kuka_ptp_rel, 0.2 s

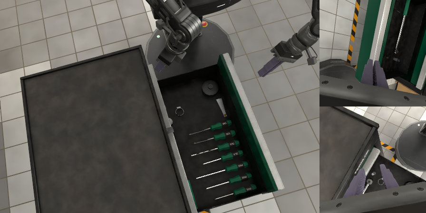R joints 28 19 41 112 -46 81 -8, 420 -270 990, -17 -30 -94, -68 72 -11, 38. L joints -7 33 -19 107 40 45 -40, 523 111 887, 10 -59 -80, -3 -81 59, 4. Torso joints 562. Camera 938 -365 1954, -35 4 -94, 27 96 -6

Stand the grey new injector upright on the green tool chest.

R: PTP_REL {A1 -9.45, A2 7.02, A3 -7.14, A4 -2.45, A5 -3.95, A6 0.54, A7 -1.29}
L: PTP_REL {A1 6.75, A2 6.92, A3 3.52, A4 -3.67, A5 5.65, A6 0.04, A7 -8.74}
L: GRIP(0.0)
